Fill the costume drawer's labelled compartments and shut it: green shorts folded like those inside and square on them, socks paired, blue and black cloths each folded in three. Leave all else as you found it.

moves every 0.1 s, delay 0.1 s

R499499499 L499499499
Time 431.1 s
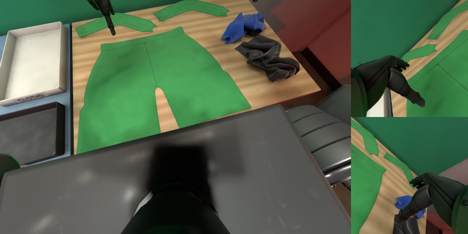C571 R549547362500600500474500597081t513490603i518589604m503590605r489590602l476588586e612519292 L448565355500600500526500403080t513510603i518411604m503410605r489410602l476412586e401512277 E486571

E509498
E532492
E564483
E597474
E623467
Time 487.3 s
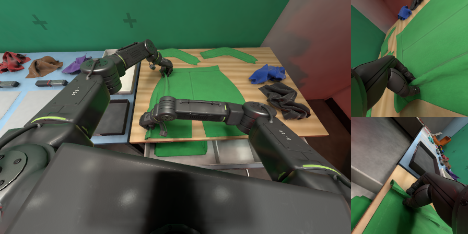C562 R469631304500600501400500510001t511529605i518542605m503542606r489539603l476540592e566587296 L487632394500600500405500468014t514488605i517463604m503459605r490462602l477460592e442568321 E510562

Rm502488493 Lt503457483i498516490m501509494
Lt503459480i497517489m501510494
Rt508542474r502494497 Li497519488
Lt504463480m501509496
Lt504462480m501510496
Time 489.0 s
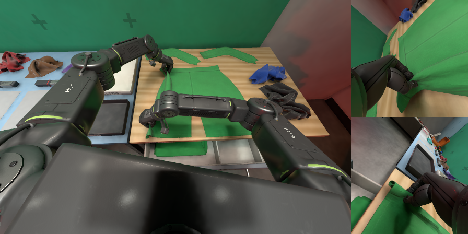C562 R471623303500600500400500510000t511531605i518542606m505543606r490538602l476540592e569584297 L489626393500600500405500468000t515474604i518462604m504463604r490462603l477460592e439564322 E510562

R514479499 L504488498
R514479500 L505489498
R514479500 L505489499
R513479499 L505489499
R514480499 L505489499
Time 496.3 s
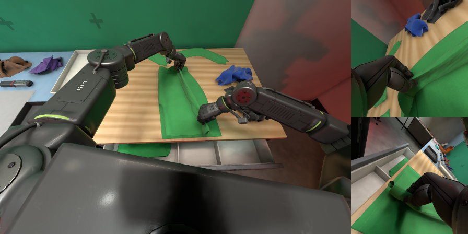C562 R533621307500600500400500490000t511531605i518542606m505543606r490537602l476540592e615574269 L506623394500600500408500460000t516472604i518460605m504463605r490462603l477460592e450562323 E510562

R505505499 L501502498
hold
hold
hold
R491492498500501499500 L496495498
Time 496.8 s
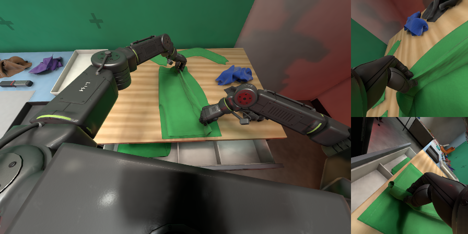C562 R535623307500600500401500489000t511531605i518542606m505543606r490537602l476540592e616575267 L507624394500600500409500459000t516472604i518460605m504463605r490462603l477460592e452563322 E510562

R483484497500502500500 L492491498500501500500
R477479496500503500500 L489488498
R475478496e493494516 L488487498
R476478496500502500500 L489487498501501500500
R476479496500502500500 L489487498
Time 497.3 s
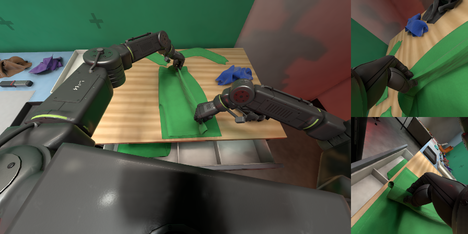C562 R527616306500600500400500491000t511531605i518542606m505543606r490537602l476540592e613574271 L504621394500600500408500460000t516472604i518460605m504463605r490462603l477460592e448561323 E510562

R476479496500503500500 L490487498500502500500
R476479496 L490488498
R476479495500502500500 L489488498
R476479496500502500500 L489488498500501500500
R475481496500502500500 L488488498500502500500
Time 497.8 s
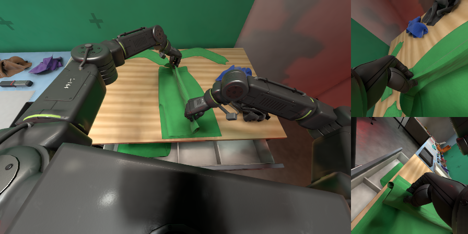C562 R517607305500600500400500495000t511531605i518543606m505543606r490537602l476540592e608571279 L499616394500600500408500462000t516472604i518460605m504463605r490462603l477460592e442559323 E510562

R473484497500502500500 L486490498e493493501
R472486497500502500500 L485491498500502500500
R471486498501502500500 L485491498
R472485498501502501500 L485491498500502500500
R472486498500502501500 L485491498500502500500
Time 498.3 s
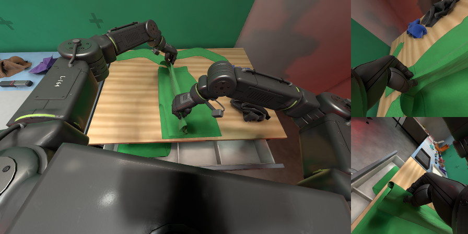C562 R506600304501600500400501498000t511531605i518543606m505543606r490537602l476540592e599569289 L494612393500600500407500464000t516472604i518460605m504463605r490462603l477460592e437555322 E510562

R472486497500502500500 L485491498500502500500
R472486497500502500500 L485491498500502500500
R471485497501502500500 L485491498500502500500
R472486498500502501500 L486491498500502500500
R472486498500502501500 L486490498
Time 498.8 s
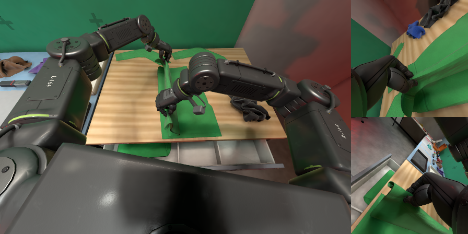C562 R491593303501600500400501501000t511531605i518543606m505543606r490537602l476540592e587566297 L486608393500600500406500467000t516472604i518460605m504463605r490462603l477460592e432554321 E510562

R474487498500502500500 L487491498500502500500
R482490497 L491494498
L495497498
hold
hold
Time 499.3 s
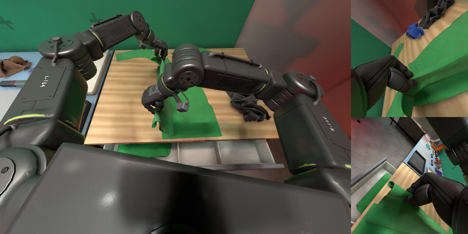C562 R483589303501600500400501503000t511531605i518543606m505543606r490537602l476540592e578563301 L482605393500600500405500469000t516472604i518460605m504463605r490462603l477460592e429553321 E510562

hold
hold
hold
hold
hold
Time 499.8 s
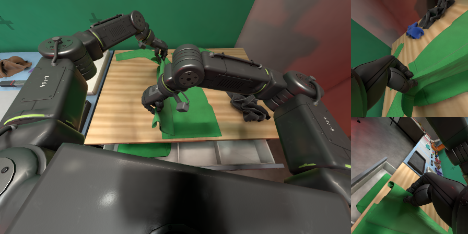C562 R483589303501600500400501503000t511531605i518543606m505543606r490537602l476540592e578563301 L482605393500600500405500469000t516472604i518460605m504463605r490462603l477460592e429553321 E510562

hold
hold
hold
hold
hold
R499494499e501490502 L498497498
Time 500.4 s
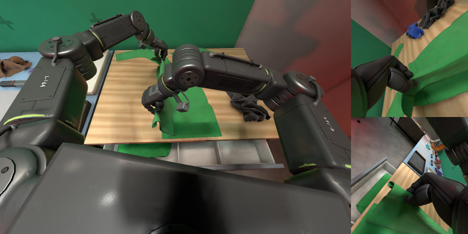C562 R483589303501600500400501503000t511531605i518543606m505543606r490537602l476540592e578563301 L482605393500600500405500469000t516472604i518460605m504463605r490462603l477460592e429553321 E510562

R498490500e501484503 L496495498
R497486501e501482503 L494494498
R497485501e498482503 L494494498
R497485501e497486503 L493494498
R497486500e499490502 L493494498
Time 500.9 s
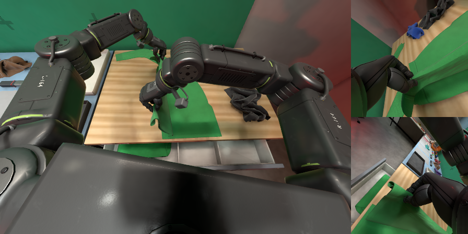C562 R482585303501600500400501503000t511531605i518543606m505543606r490537602l476540592e577558303 L480604393500600500405500469000t516472604i518460605m504463605r490462603l477460592e427553320 E510562

R497486500e497489502 L494493499
R497486500e498486502 L495493499
R498491500e501490501 L496496498e500498500
hold
R501497499
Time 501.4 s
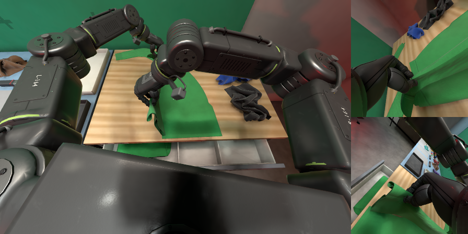C562 R480578304501600500400501503000t511531605i518543606m505543606r490537602l476540592e576550304 L477601393500600500405500469000t516472604i518460605m504463605r490462603l477460592e425551320 E510562

hold
hold
L501499499
hold
hold
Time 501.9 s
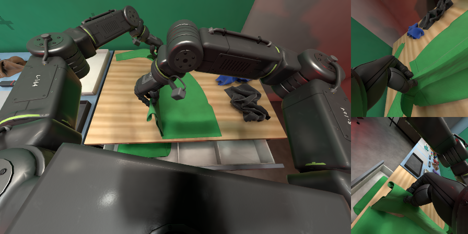C562 R480579304501600500400501503000t511531605i518543606m505543606r490537602l476540592e576551304 L477602393500600500405500469000t516472604i518460605m504463605r490462603l477460592e425551320 E510562

hold
hold
hold
hold
hold
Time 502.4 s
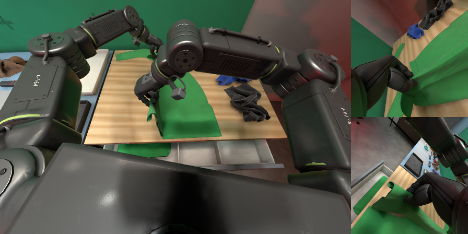C562 R480579304501600500400501503000t511531605i518543606m505543606r490537602l476540592e576551304 L477602393500600500405500469000t516472604i518460605m504463605r490462603l477460592e425551320 E510562

hold
hold
hold
R507500499 L503500499
R512502499 L505501499
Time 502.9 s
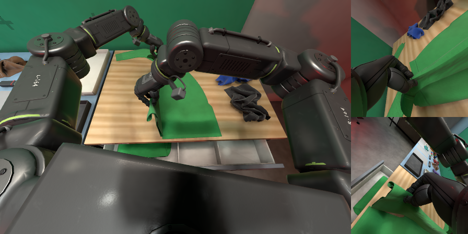C562 R480579304501600500400501503000t511531605i518543606m505543606r490537602l476540592e576551304 L477602393500600500405500469000t516472604i518460605m504463605r490462603l477460592e425551320 E510562

R516503499500499500500 L507501498
R517503498 L507501498
R516503498500498500500 L507501498
R516503499 L507502499
R516503499500498500500 L507502499
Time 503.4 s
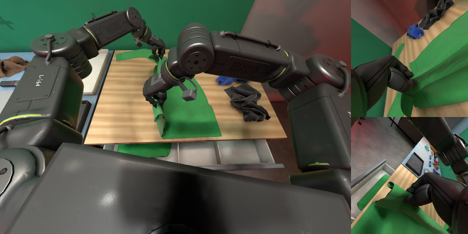C562 R486581304500600500400500501000t511531605i518543606m505543606r490537602l476540592e582553301 L479603393500600500405500469000t516472604i518460605m504463605r490462603l477460592e427551320 E510562

R516504499 L507502499
R515508499 L507503499500499500500
R514511498501499500500 L507505499
R513514498 L508506499500499500500
R513515498500498500500 L508507499500499500500
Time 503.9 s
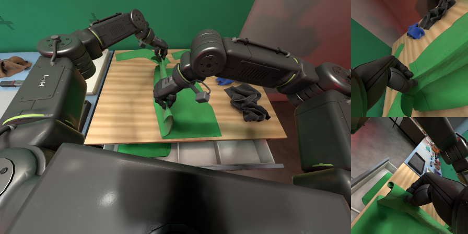C562 R493584304500600500400500499000t511531605i518543606m505543606r490537602l476540592e588556298 L482605393500600500405500468000t516472604i518460605m504463605r490462603l477460592e429552321 E510562

R513514499 L508507499500498500500
R513514498 L507507499
R513514498500499500500 L508506498
R513515498 L508506498501499500500
R514515499500498500500 L508506499
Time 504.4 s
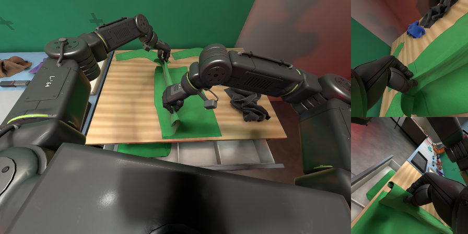C562 R499591304500600500400500497000t511531605i518543606m505543606r490537602l476540592e594560294 L486608393500600499406500466000t516472604i518460605m504463605r490462603l477460592e431554321 E510562

R515515499 L508508499500499500500
R516515499 L509508499500499500500
R516515499 L509508499
R516516500500499499500 L509507499501499501500
R516515500 L508508499
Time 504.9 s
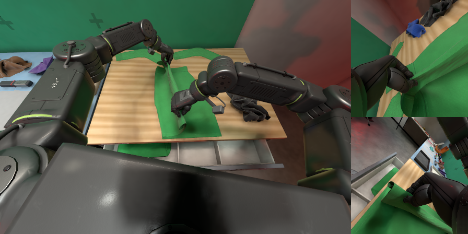C562 R505597305500600500400500495000t511531605i518543606m505543606r490537602l476540592e600565289 L489612393500600500406500465000t516472604i518460605m504463605r490462603l477460592e434556322 E510562

R516516500 L508508499500498500500
R516515499501499500500e513504487 L509508499
R516515499e513503487 L509508498
R516515499500499500500 L509508498500499500500
R516516499 L508508499
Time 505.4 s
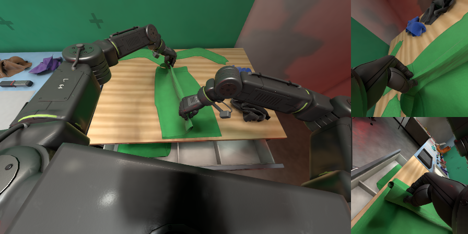C562 R513606305500600500400500494000t511531605i518543606m505543606r490537602l476540592e605567284 L493616394500600500407500463000t516472604i518460605m504463605r490462603l477460592e438559322 E510562

R516516500 L508508499
R515515500500499500500 L508507499501499500500
R513513499 L508507499
R512512499 L507506499500499500500
R512512499 L506506499500499500500
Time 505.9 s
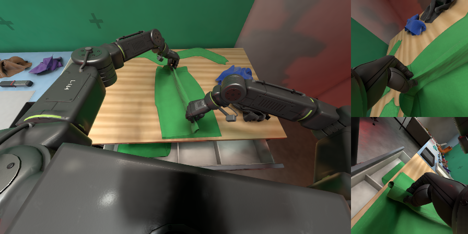C562 R520613306500600500400500492000t511531605i518543606m505543606r490537602l476540592e609570278 L497620394500600500408500462000t516472604i518460605m504463605r490462603l477460592e441561322 E510562

R512512499500499499500 L506506499
R512513499 L507506498
R512513499 L506506499500499500500
R512513499500499500500 L506506499
R512512499 L506506499
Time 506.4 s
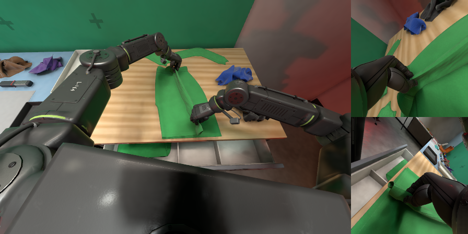C562 R525619306500600500400500491000t511531605i518543606m505543606r490537602l476540592e612572274 L500623394500600500408500461000t516472604i518460605m504463605r490462603l477460592e445563322 E510562

R512513499 L506506499501499500500
R513513499 L507506499
R512513499 L506506499500499500500
R512513499500499500500 L506506498500499500500
R512512499 L506506498
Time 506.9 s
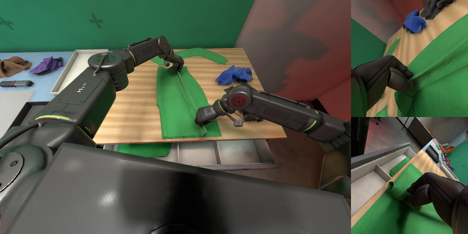C562 R531625306500600500400500490000t511531605i518542606m505543606r490538602l476540592e615573270 L504627394500600500408500460000t517472604i518460605m504463605r490462603l477460592e450565322 E510562

R508508498
hold
R501500498500500499500
hold
hold
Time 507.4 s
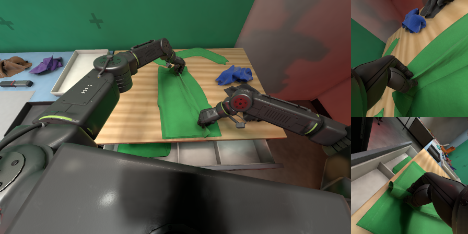C562 R534628306500600500401500489000t511531605i518542606m505543606r490538602l476540592e616574268 L505629394500600500409500459000t517472604i518460605m504463605r490462603l477460592e452566322 E510562

hold
R501500499500500500500t507540475i497477487m499488493r500497498l500501500 L501499499t501465480i496522487m501510494r500499500l499499500
R502500499t505526487i499490495m499498497r499506500l498508501 L502499499t499477490i498509495m500499498r499490501l497492502
R503500499t502497499i500512501m498511500r499520502l498522502 L503498499t497502499i500484502m499484501r497474503l497481502
R504499499t501477500i500526500m499526500r498531501l500530500 L503498499t496519501i501472501m500470501r498472501l500471500
R504499499t502473500m499524499r500523500 L503498498t495525502i503477500m500474501r500479498
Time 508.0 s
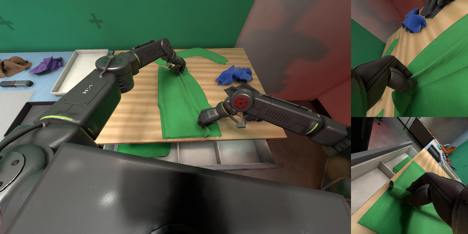C562 R535628306500600500401500489002t511533604i519546606m504548606r489546603l474549593e616574267 L506629394500600500409500459001t517469603i515455606m503458605r488452604l474452594e454566322 E510562

R503499499i499518498r501511498 L503499498i501483498m501485499r502490497l502487498
R502499499t500492499i499507499m500505499r501506499l502505499 L503499498t499508500i500493499m500492499r502494498l502494498
R503499499l501502499 L503499498t500501500l501497499
R503499499r500503500 L503499498
R503500499 L503499498
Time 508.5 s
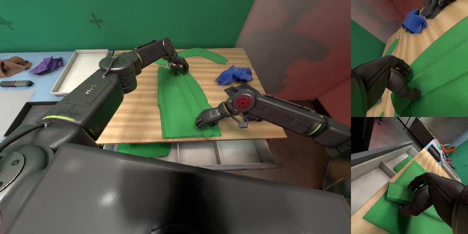C562 R536628306500600500401500489051t513507604i518571605m503571605r489571602l477573592e617573266 L508629395500600500409500459050t512493605i518429605m503430605r489429602l477428592e456566322 E510562

R503500500 L503499498
R503500500 L503499497
R503499500 L502499498
R503499499 L502499498
R504499499 L503498498
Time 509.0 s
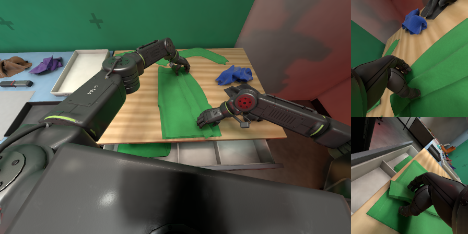C562 R538628306500600500401500489051t512507604i517571605m503571605r489571602l477573592e617573265 L510629395500600500409500459050t512492605i518429605m503429605r489429602l477427592e459567321 E510562

R504500499 L503498497
R503500499 L503499498
R502499500 L502499498
R501499500
hold
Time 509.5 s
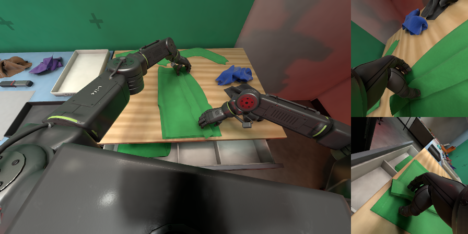C562 R540628306500600500401500489051t512507604i517571605m503571605r489571602l477573592e618572264 L511629395500600500409500459050t512492605i518429605m503429605r489429602l477427592e462567321 E510562

hold
hold
L499499497
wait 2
R498499499
hold
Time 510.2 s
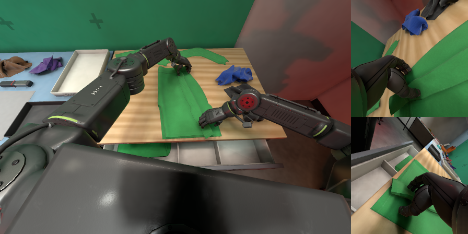C562 R540628307500600500401500489051t512507604i517571605m503571605r489571602l477573592e618572264 L512629395500600500409500459050t512492605i518429605m503429605r489429602l477427592e462567321 E510562

hold
hold
R503500500500501500500 L502498497500497500500
R506500501 L505498495500495500500
R509500501500501500500 L507499494500494500500
R509500501500501500500 L507499494500494500500
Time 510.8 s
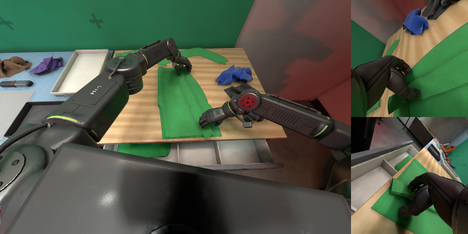C562 R540628307500600500401500490051t512507604i517571605m503571605r489571602l477573592e618572264 L512629395500600500409500457050t512492605i518429605m503429605r489429602l477427592e460566321 E510562

R509500502500502500500 L507499494500493500500e495494502
R509499502 L507499494500493500500
R509499501500502500500 L507499494500493500500
R510500501 L507499494500494499500
R510500501 L507499494500494499500
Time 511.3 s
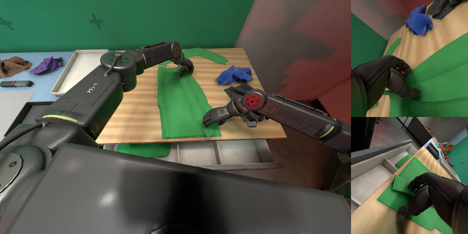C562 R545628308500600500400500492051t512507604i517571605m503571605r489571602l477573592e620571261 L516629393499600500415499447050t512492605i518429605m503429605r489429602l477427592e457564322 E510562

R509500502500501500500 L507499494500494500500
R508500502500502500500 L508499495500494500500
R509500501 L508499495500494500500
R509499501500502499500 L508499495501494500500
R509499501 L507499494500493500500
